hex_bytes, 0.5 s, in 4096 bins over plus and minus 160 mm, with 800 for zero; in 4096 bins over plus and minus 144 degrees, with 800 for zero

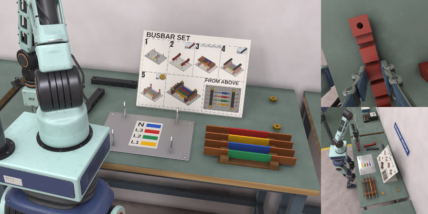R -389 832 1107, -1 100 -1, 10 1 100, 27. Base. Camera 860, 2 55 84, 100 -3 0

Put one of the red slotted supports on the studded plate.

5899253B47FE7FC693E15800800800
